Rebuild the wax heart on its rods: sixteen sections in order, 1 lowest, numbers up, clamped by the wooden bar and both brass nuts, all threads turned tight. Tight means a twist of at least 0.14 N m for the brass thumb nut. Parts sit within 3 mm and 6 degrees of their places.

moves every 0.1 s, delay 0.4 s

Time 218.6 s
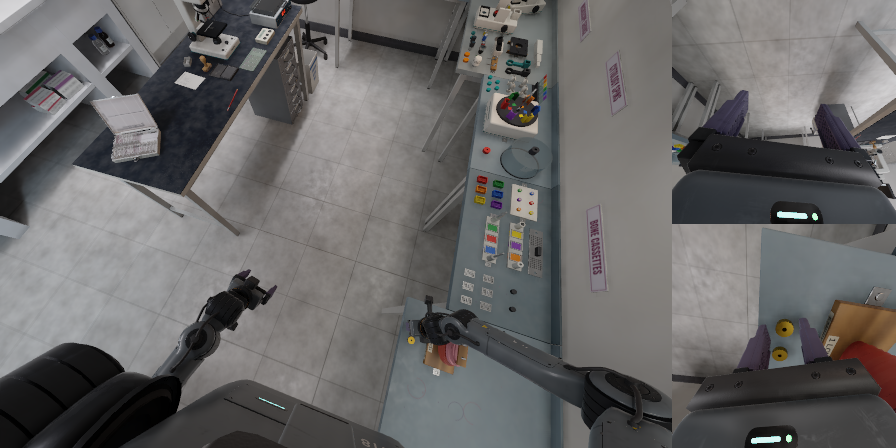C569 R570743241500600500600500502042e611613215 L433703278509590543414485549094e390623178

hold
R500490500
R501477500500499500500
R503464499500495500500
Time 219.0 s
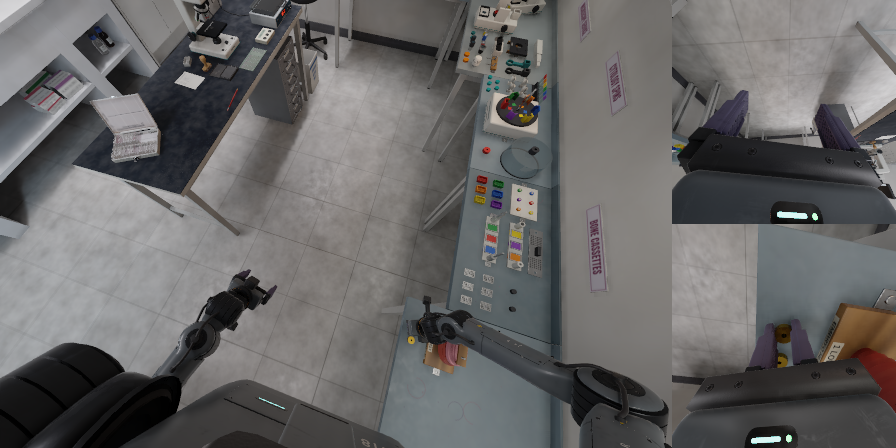C569 R570746241500600500600500502022e609615216 L433703278509590543414485549094e389623178

R505455498500491500500
R507449497500486500500
R509446496500481500500
R512445494499476500500
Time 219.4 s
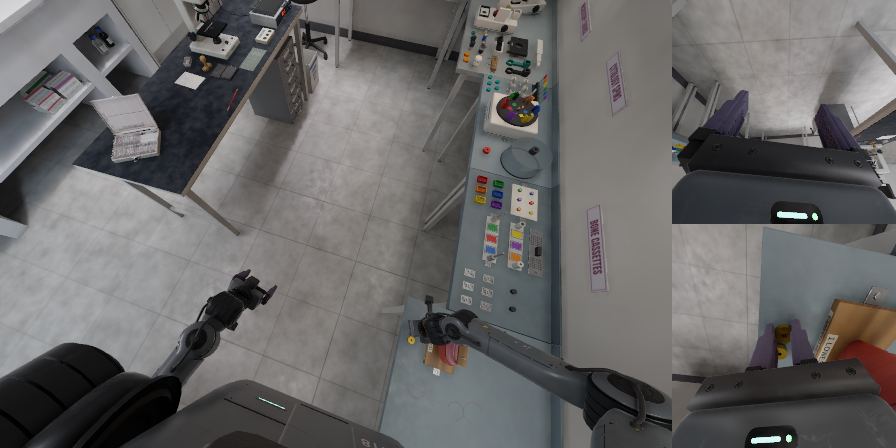C569 R570739241500600500600500504022e611613215 L433703278509590543414485549094e390623178

R515446493499472500500e518462481
R521450491500467500500e516462474
R528459487500464500500
R533478483499466500500
